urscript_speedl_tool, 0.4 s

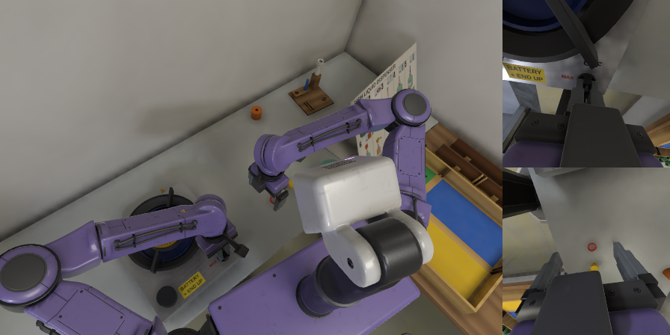R 78 777 383, 0 100 0, -65 -1 76, 94. L -40 851 233, 12 98 -13, 76 0 65, 13. Base. Camera 950, 4 86 51, 100 -5 0

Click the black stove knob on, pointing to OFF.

speedl(in_tool([0.000, 0.000, 0.000, 0.00, 0.00, 0.00]), a=5) # right
rq_move(0) # right
speedl(in_tool([0.000, 0.000, 0.000, 0.00, 0.00, 0.00]), a=5) # left
rq_move(173) # left
set_base([0.000, 0.000, 0.000])
